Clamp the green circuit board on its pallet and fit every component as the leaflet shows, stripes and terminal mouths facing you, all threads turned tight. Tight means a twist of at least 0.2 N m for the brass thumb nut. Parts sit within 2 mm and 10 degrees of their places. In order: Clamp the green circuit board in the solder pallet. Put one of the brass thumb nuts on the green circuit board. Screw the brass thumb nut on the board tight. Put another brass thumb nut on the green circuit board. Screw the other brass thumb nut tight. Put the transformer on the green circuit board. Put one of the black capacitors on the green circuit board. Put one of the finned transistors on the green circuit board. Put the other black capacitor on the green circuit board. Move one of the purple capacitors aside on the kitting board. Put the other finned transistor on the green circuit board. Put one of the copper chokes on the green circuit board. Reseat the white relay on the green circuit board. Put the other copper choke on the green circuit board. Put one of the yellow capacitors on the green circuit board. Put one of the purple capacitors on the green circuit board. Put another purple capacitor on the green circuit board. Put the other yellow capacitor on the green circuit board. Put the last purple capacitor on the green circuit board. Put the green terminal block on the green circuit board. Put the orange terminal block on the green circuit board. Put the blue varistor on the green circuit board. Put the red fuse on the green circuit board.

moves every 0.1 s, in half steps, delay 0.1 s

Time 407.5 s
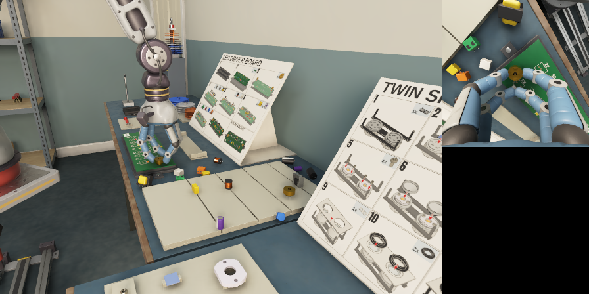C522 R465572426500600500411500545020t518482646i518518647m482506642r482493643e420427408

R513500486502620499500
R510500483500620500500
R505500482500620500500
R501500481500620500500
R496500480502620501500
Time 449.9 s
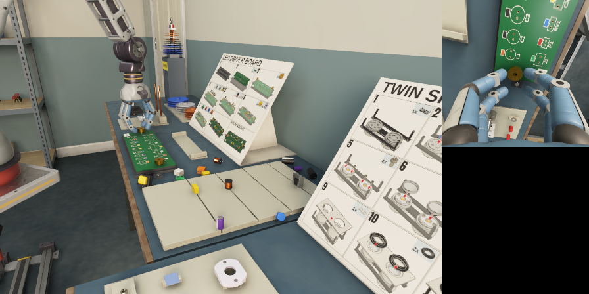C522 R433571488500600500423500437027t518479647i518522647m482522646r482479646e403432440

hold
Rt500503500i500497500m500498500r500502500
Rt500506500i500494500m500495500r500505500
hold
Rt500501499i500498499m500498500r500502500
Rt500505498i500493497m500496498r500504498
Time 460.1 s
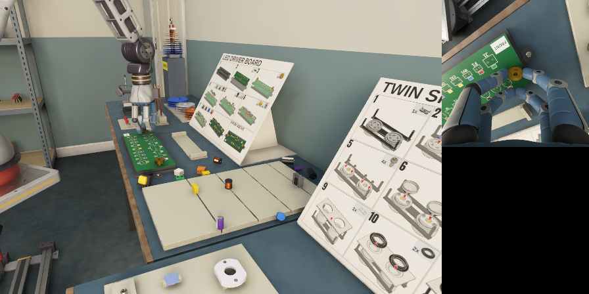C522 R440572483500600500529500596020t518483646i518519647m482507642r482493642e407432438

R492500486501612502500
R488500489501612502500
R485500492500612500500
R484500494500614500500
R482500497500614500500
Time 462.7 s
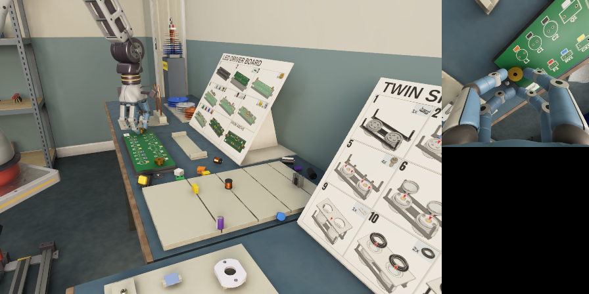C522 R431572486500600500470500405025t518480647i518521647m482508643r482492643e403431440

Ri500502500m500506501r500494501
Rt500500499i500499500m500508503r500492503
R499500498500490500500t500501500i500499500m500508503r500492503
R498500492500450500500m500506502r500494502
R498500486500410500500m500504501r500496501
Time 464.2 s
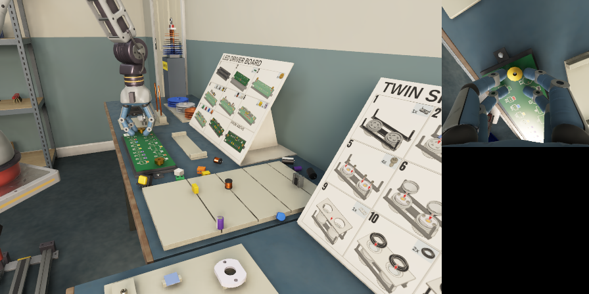C522 R436572480501600500599499511027t518479647i518522647m482522647r482478647e405431437

R515500508498388501500
R512500511500388500500
R510500514500388500500
R507500517500386500500
R505500517500386500500
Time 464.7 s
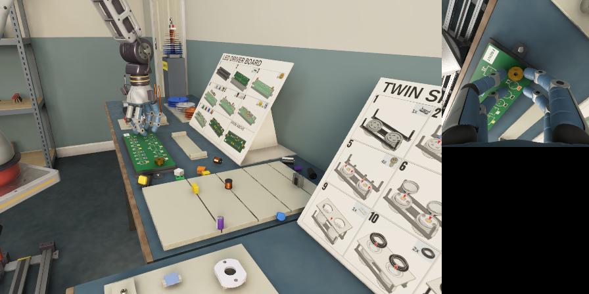C522 R440572482500600500533500594027t518479647i518522647m482522647r482478647e407432438

R501500516499388498500
R497500518499388498500
R492500517500388500500
R489500513498388501500
R487500512498388499500
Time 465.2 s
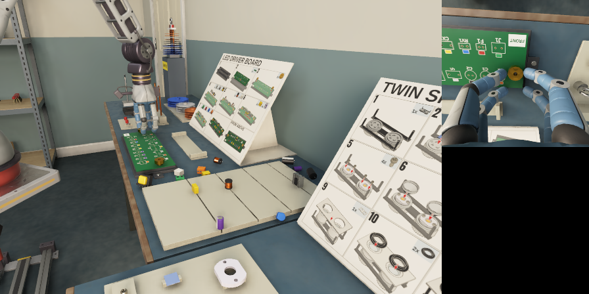C522 R439572487500600500436500577027t518479647i518522647m482522647r482478647e407433441

R484500511500388500500
R485500506500388500500
R484500501500386500500
R483500499500386500500
R482500497500388500500
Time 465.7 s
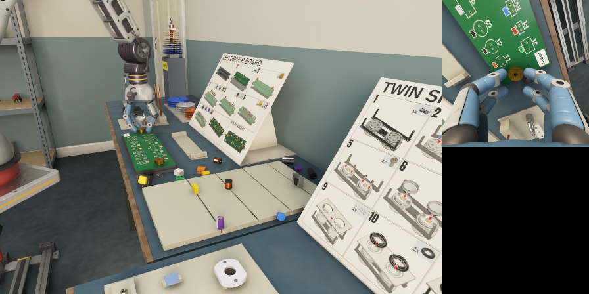C522 R435572488500600500401500485027t518479647i518522647m482522647r482478647e404433441

R486500494499398498500
R490500494499438498500
R498500499500478500500
hold
hold
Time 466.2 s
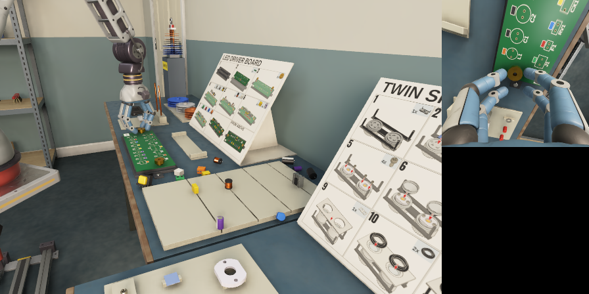C522 R432572488500600500426500433027t518479647i518522647m482522647r482478647e403432441

Rt500503500i500497500m500498500r500502500
Rt500506500i500494500m500495500r500505500
Rm500495500r500505500
Rt500502499i500496499m500497499r500503499
Rt500505497i500491496m500494497r500506497
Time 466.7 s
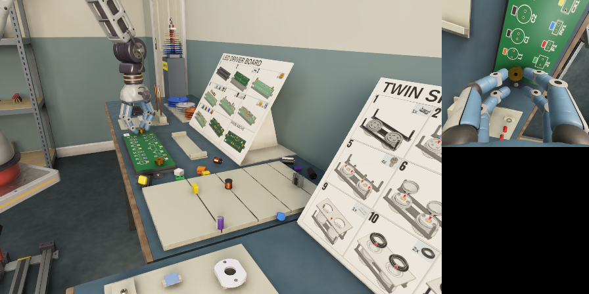C522 R433572488500600500426500433022t518482647i518520648m482517647r482483647e403432441

Rt500509496i500485494m500489495r500511495
R502500499500510500500t500510496i500484494m500489496r500511496
R507498504500550500500t500511496i500484494m500492497r500508497
R512498507500590500500m500496499r500504499
R516500506500608500500
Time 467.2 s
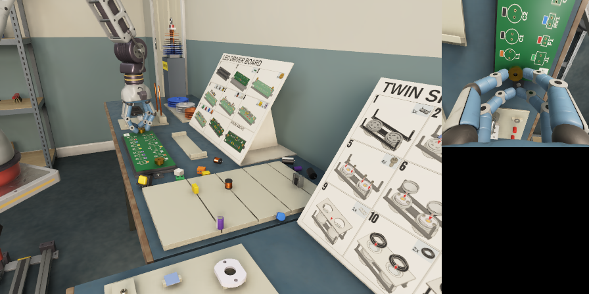C522 R434572488500600500408500461020t518483646i518519647m482507642r482493642e404433441

R517500501500612500500
R518498499500612500500
R517498495500612500500
R516500491502612499500
R513500488502614499500
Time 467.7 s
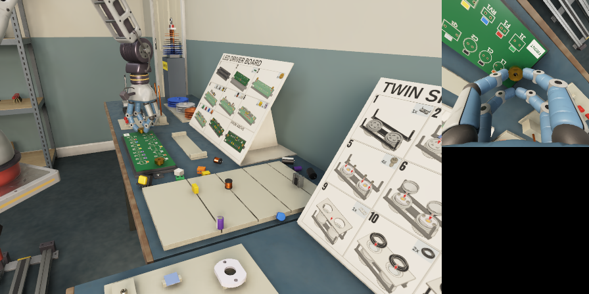C522 R438572488500600499413500550020t518483646i518519647m482507642r482493642e406433441

R511498487501614502500
R508500485501612502500
R506500484500612500500
R501498483500612500500
R497498482500612500500
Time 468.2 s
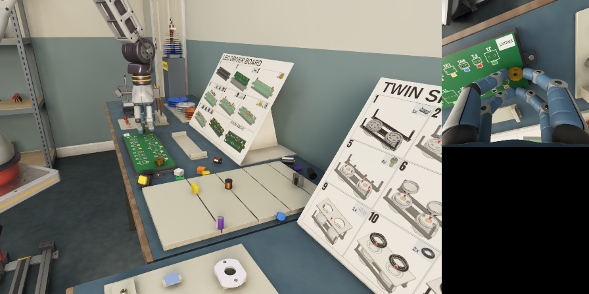C522 R440572484500600500509500600020t518483646i518519647m482507642r482493642e407433439

R493500483500612500500
R492500486502614499500
R488500489502614499500
R487498491501612502500
R484500494501612502500
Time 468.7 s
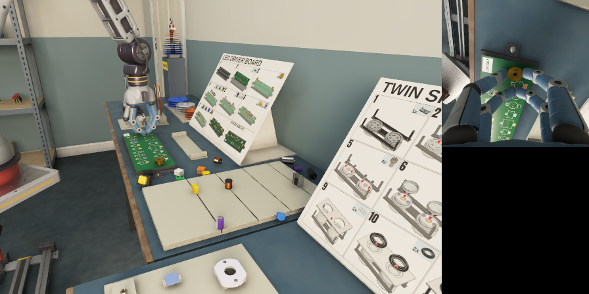C522 R437572480500600500590500544020t518482646i518518646m482507642r482493642e406431437

R482500497500612500500
R484500501500612500500
R485500504502614499500
R486500508502614499500
R486500510500614500500
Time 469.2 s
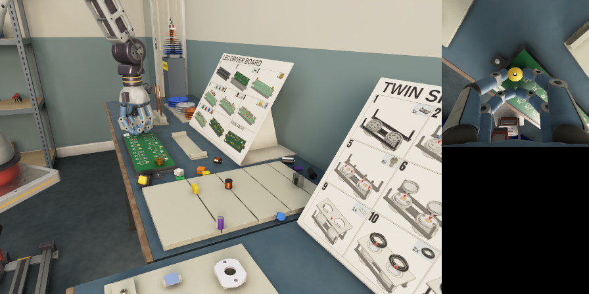C522 R433572480500600500584500446020t518482646i518518646m482507642r482493642e404430437

R489500513501612502500
R492500515502612499500
R494500516500614500500
R499500517500614500500
R501500516500602500500
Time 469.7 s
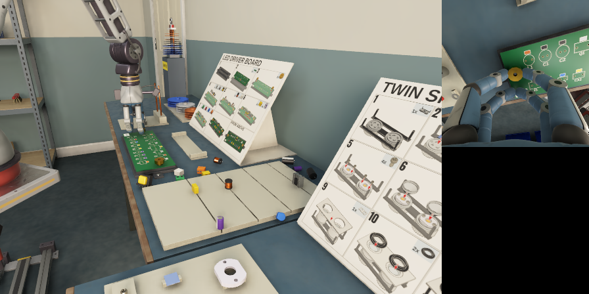C522 R431572484500600500497500400020t518482646i518518646m482507642r482493642e403431439

R501498510500562500500
hold
R500500500500504500500
hold
hold
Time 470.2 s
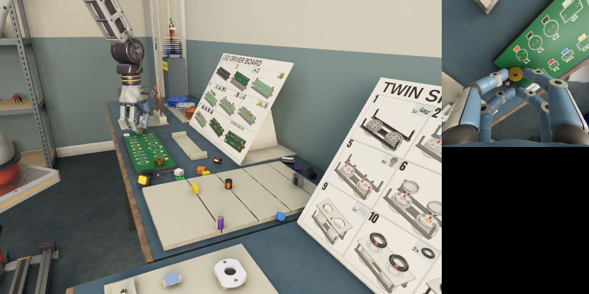C522 R431572486500600499469500405020t518483646i518518646m482507642r482493642e403432440

Rt500508497i500489496m500498499r500502499
Rt500502499i500497499m500499500r500501500
Rt500499500i500501500m500501500r500499500
hold
Rt500499500m500501500r500499500
Rt500499500i500501500m500502500r500498500
Rt500497500i500503500m500503500r500497500
hold
Rt500499500i500501500m500506502r500494502
Rm500508503r500492503
R501500498500490500500i500499500m500509503r500491503
R500500492500450500500
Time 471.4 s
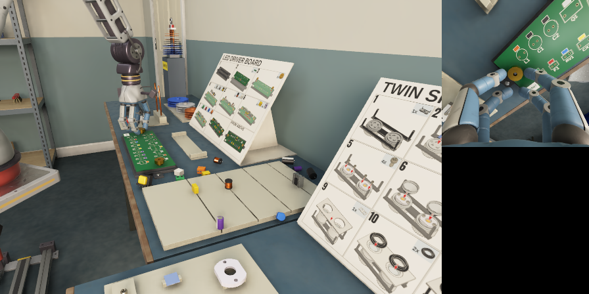C522 R431572486500600499470499405028t518478647i518523647m482516645r482484645e403432440

R498500486500410500500m500504501r500496501
R501500483500392500500
R506500484500388500500m500502501r500498501
R508500485500386500500
R509500487500386500500
